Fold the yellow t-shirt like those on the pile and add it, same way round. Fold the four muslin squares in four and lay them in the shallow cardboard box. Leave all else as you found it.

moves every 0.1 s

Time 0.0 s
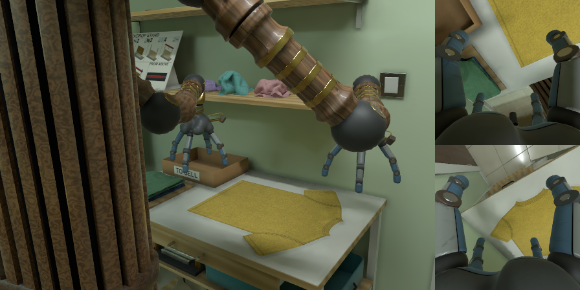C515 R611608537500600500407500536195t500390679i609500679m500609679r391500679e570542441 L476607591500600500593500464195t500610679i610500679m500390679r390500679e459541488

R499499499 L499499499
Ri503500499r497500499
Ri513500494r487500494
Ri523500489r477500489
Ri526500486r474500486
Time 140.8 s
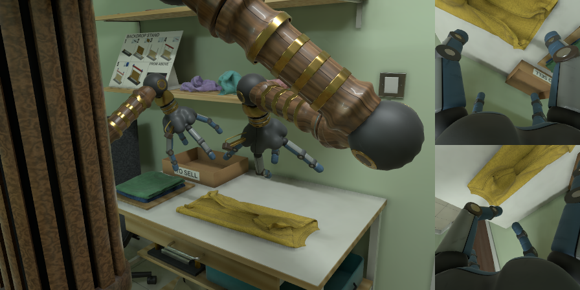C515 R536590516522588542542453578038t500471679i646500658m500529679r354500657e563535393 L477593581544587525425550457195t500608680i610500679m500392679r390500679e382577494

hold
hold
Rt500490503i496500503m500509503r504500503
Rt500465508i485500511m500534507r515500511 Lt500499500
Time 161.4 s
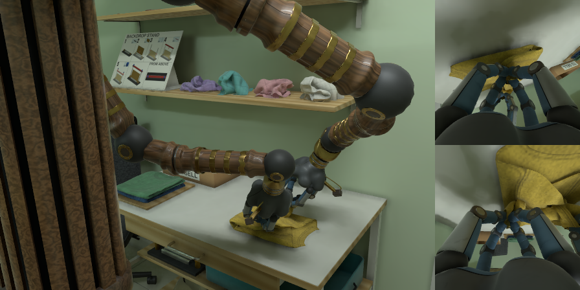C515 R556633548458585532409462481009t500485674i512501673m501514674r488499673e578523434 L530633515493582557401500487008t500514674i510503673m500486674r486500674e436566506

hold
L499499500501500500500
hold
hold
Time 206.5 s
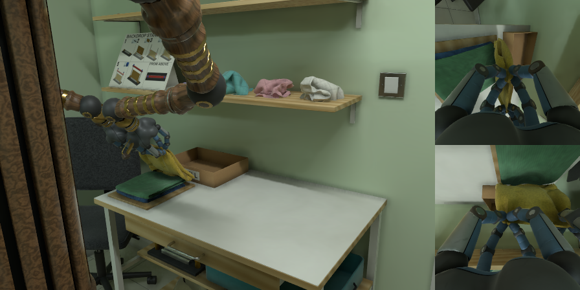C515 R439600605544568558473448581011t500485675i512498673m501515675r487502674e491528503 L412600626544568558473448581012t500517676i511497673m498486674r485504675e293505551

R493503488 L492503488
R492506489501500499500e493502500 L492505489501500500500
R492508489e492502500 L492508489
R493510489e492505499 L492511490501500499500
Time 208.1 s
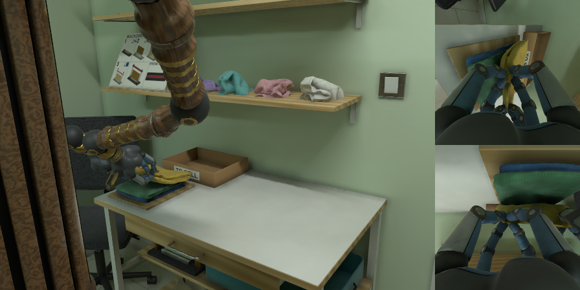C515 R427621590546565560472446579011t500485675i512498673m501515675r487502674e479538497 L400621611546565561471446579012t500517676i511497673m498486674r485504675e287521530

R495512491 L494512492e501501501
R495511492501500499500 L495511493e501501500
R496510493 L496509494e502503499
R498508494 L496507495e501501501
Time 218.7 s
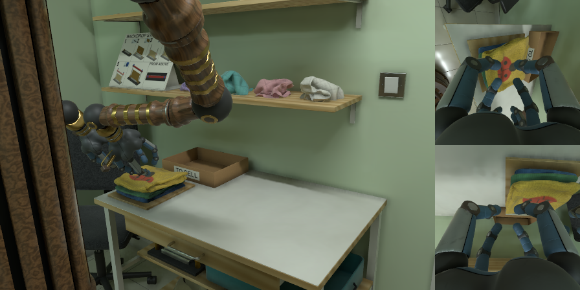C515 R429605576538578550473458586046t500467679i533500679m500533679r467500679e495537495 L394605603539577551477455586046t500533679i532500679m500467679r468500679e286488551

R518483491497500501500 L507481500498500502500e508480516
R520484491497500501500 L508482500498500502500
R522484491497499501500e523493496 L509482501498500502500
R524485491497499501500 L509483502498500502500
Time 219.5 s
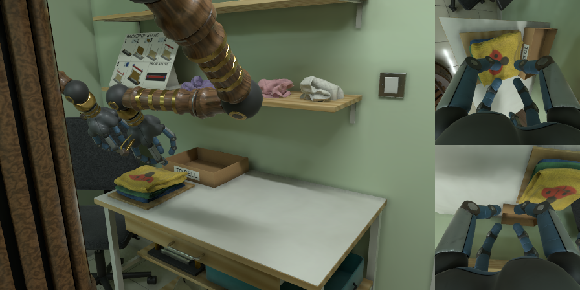C515 R446595570534583545472464589046t500467679i533500679m500533679r467500679e514534490 L401593605535581546479459589046t500533679i532500679m500467679r468500679e294472564

L502497499
hold
R500499499500500500500
L500499499
hold
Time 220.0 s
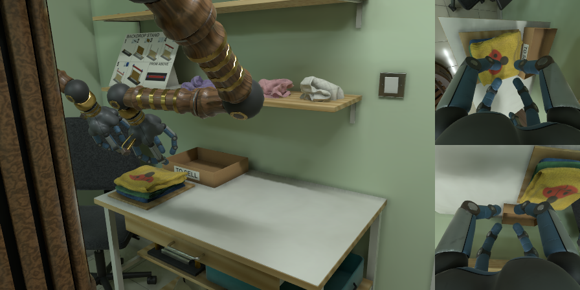C515 R447595570534583544472464589046t500467679i533500679m500533679r467500679e515534489 L401593605535581546479459589046t500533679i532500679m500467679r468500679e295471564

hold
R501500499 L502499498
hold
R501499498
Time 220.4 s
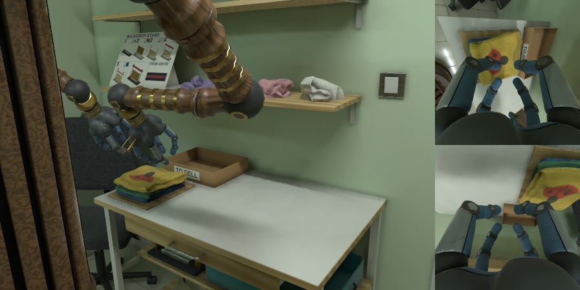C515 R447595570534583544472464589046t500467679i533500679m500533679r467500679e515534489 L402593605535581546479459589046t500533679i532500679m500467679r468500679e295471565

hold
hold
R506500494500498499500 L504493497
R514502489499495498500e515496494 L509487496501500499500
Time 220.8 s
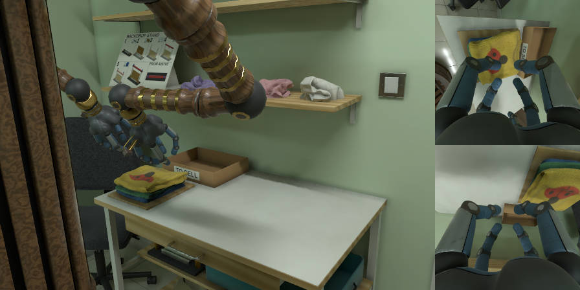C515 R449595569534583545469465588046t500467679i533500679m500533679r467500679e516534488 L403591605536581546479459589046t500533679i532500679m500467679r468500679e295471565

R521503483499492496500e524493490 L515481495502500498500
R527503479499491495500e529493485 L519477495502501498500
R529504477498490495500e531492483 L520476494501501498500
R528505478498490495500e530490483 L521476495501500498500
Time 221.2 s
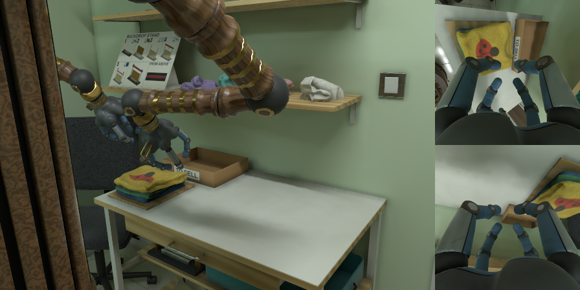C515 R461597560533581549454469583046t500467679i533500679m500533679r467500679e529531482 L411581603538579548478458588046t500533679i532500679m500467679r468500679e297468567

R527504479498490495500e529488484 L521477495502500498500
R527504479498490495500e528486484 L520477496502500497500
R527504479498490495500e528484484 L521478496502500497500
R526504479498490495500e527483484 L523478496502501498500
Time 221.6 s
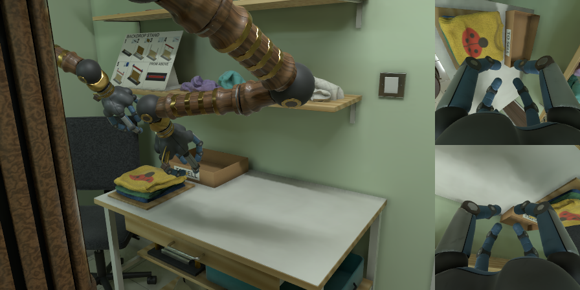C515 R473599552531580552439475575046t500467679i533500679m500533679r467500679e543524474 L420572602541576550477456587046t500533679i532500679m500467679r468500679e301466570

R526504480498490495500e525482485 L523479495502501498500
R526504480498490495500e524481485 L523480496502500497500
R525504480498491495500e523480485 L524481497
R525503481498491495500 L524481496501501498500
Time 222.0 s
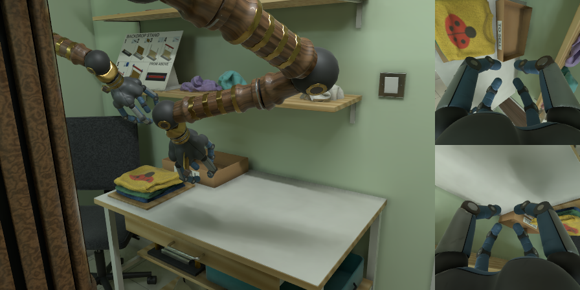C515 R484601544529578555426482565046t500467679i533500679m500533679r467500679e554516467 L431563601544574551476455586046t500533679i532500679m500467679r468500679e307465575

R524503482498490495500 L524482496502501497500
R523504482498490495500 L525483496502500497500
R523503482499491495500 L525483497
R523503482500491494500e515479489 L526483497501500499500
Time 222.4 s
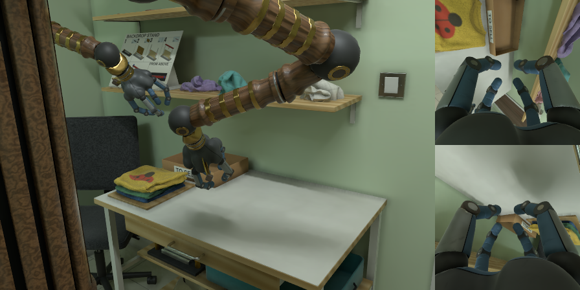C515 R495603536527577558416489553046t500467679i533500679m500533679r467500679e563507460 L442555601546572552475454585046t500533679i532500679m500467679r468500679e315464580

R523504482500491494500e513479491 L527484497502500498500
R523504483500491494500e512481489 L527485498
R521503483500491494500e511483488 L527485498501501499500
R521503483500492494500e511484487 L528485498501501498500
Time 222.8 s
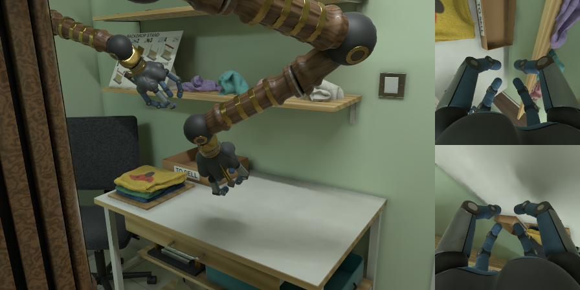C515 R505605530526574562409498541046t500467679i533500679m500533679r467500679e568499455 L455549601548570553474453585046t500533679i532500679m500467679r468500679e325463586

R521504483500492494500e511490480 L529485498
R521504483500491494500e511497470 L529485498501500499500
R522503483501491494500e510500465 L530486498502500499500
R521503483501492494500e510500464 L531486498502500498500
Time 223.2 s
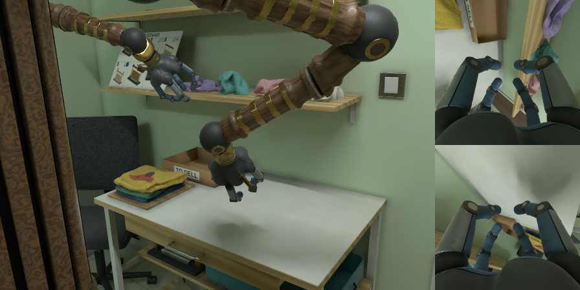C515 R514606523524571566404506528046t500467679i533500679m500533679r467500679e574496443 L468543601549568554473452584046t500533679i532500679m500467679r468500679e337463591

R520503484500492494500e508501463 L531487499
R519503485501491494500e506505455 L530488500501500499500
R519503485501491494500e503510446 L531488501501500498500
R519503485501491494500e499513443 L532488500501500498500
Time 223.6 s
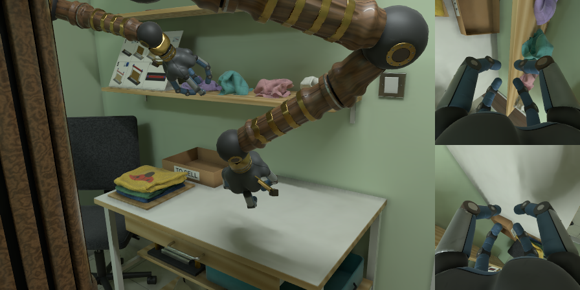C515 R523608517522568570402516515046t500467679i533500679m500533679r467500679e577499423 L482538602551566555472452583046t500533679i532500679m500467679r468500679e350462595

R518503486501491494500e497511446 L532489500
R517503486501492494500e495509451 L532489501501500499500
R515502488500493495500e494506460 L529491501501501498500
R513502490500493495500e495503469 L524493501
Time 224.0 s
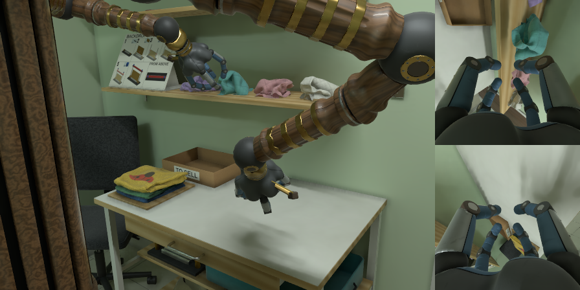C515 R531609512519566572403524503046t500467679i533500679m500533679r467500679e575502401 L497534603552565555472452583046t500533679i532500679m500467679r468500679e363461597

R509501493501495496500e497501478 L517495501501500499500
R505501495501497498500e497502486 L512496501
R502500497500498499500e499500494 L505497500
L500499499
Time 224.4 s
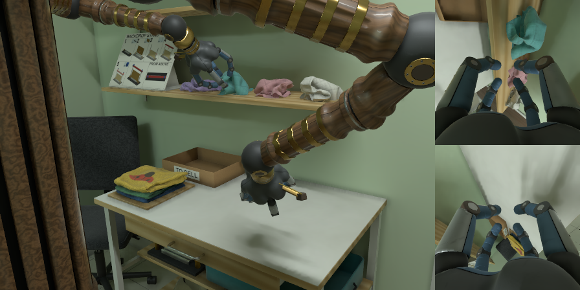C515 R533610510518565574404527499046t500467679i533500679m500533679r467500679e574503393 L501532603552564556472451583046t500533679i532500679m500467679r468500679e369461598

hold
hold
hold
hold
R498499500 L498499500
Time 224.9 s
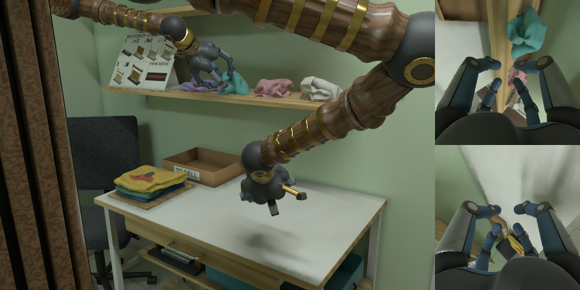C515 R533610510518565574404527499046t500467679i533500679m500533679r467500679e574503393 L501533603552564556472451583046t500533679i532500679m500467679r468500679e369462598

L497499500
R498499501
hold
hold
R499500499
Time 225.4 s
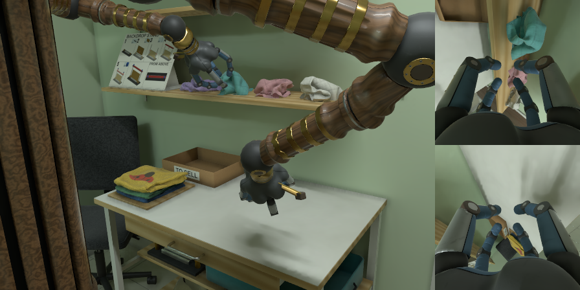C515 R533610510518565574404527499046t500467679i533500679m500533679r467500679e574503394 L501533603552564556472451583046t500533679i532500679m500467679r468500679e369461598

L502500501500499500500
L506500505500497500500
L512499510499494501500
L517499514499492502500
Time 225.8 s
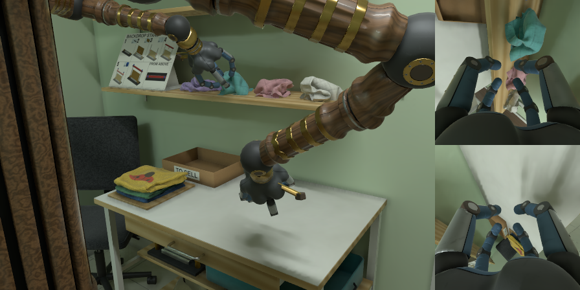C515 R533610510518565574404527499046t500467679i533500679m500533679r467500679e574503393 L504533606549565558468452581046t500533679i532500679m500467679r468500679e373462598

L520499515499490502500i501500500m500499500r499500500
L519500515498490502500
L517500515498490502500e534500496
L515500514499490502500
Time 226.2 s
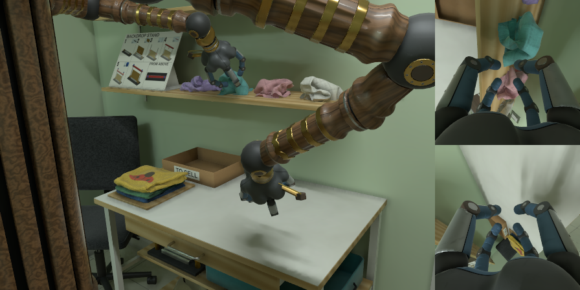C515 R533610510518565574404527499046t500467679i533500679m500533679r467500679e574503394 L512533614538568562458453577047t500533679i533500679m500467679r467500679e387462597

L514500514499490502500t500501500i501500500r499500500
L513501514498490502500
L512502513498490502500
L511503513499490502500
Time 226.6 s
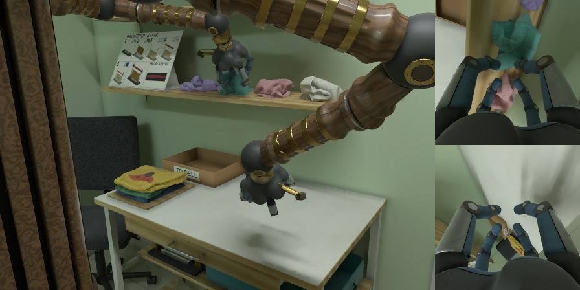C515 R533610510518565574404527499046t500467679i533500679m500533679r467500679e574503393 L519534620525572565448453571048t500534679i534500679m500467679r466500679e400464595

L510503513499490502500i501500500m500499500
L510503512499490502500
L509503511499491502500e529503490
L507504511499493502500
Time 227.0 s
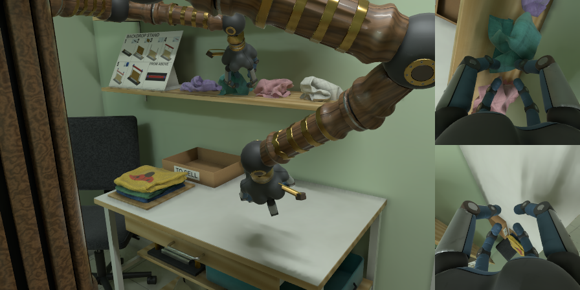C515 R533610510518565574404527499046t500467679i533500679m500533679r467500679e574503393 L523537626513574566439453564048t500534679i535500679m500466679r466500679e412465591

L504507511500495501500
L501511510
L499511508
L498509506
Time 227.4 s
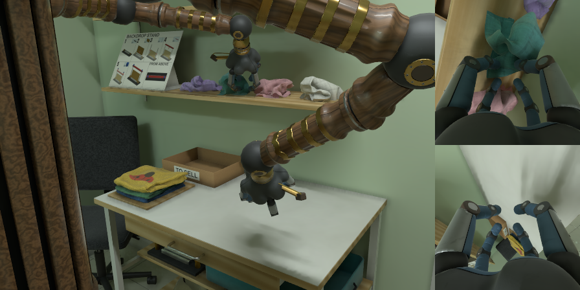C515 R533610510518565574404527499046t500467679i533500679m500533679r467500679e574503393 L525541631509574567437452561049t500534679i535500679m500466679r466500679e416468590

L498505503
hold
hold
hold
hold
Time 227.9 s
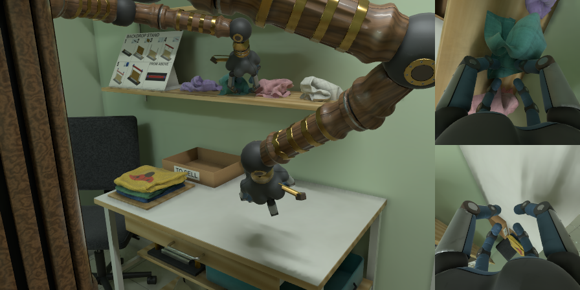C515 R533610510518565574404527499046t500467679i533500679m500533679r467500679e574503393 L525542632509574567437452561049t500534679i535500679m500466679r466500679e416469590

L498501500
L498503501499500500500t500499500i498500500m500501500r501500500
L498504500t500497499i496500499m500505498r505500498
L498503500t500493497i491500496m500511495r510500496
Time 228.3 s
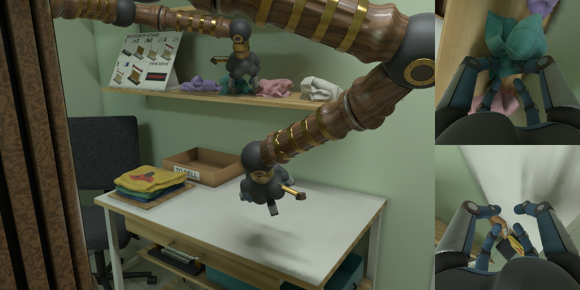C515 R533610510518565574404527499046t500467679i533500679m500533679r467500679e574503393 L525544632509575566437453562046t500533679i533500678m500467679r467500679e416470590

L497502500t500489495i485500493m500517492r516500493
L497501499t500486493i480500490m500521490r520500490
Lt500484492i478500488m500522488r522500488
L498500499t500488494i483500491m500517491r517500491
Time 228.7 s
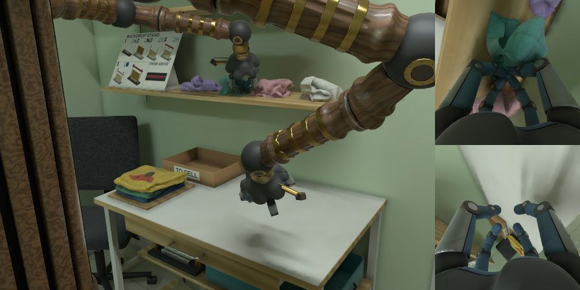C515 R533610510518565574404527499046t500467679i533500679m500533679r467500679e574503393 L525545632509574566437453562009t500517671i513500669m500489668r488500668e416471590

Lt500491496
L498500499i489500495m499511495r510499495
L498500499t500491496i487500494m499512494r511499494
L498500499i486500493m499513493r512499493
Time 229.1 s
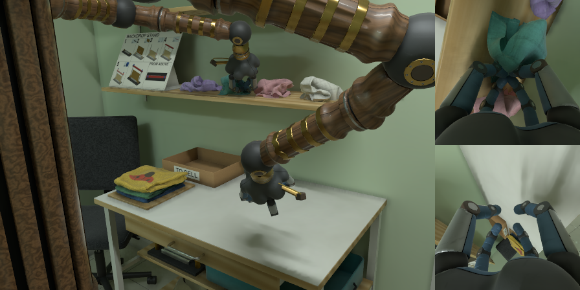C515 R533610510518565574404527499046t500467679i533500679m500533679r467500679e574503393 L524545631509574566437453562005t500515672i512500670m501491670r490501669e416471590

Lt500489495i485500491m499514491r513499492
L498500499t500489494r514499491
Lt500488493i484500490m500515490r515499491
L498500499
L499501499t500488493i483500490m499516490
L499501499r515499490
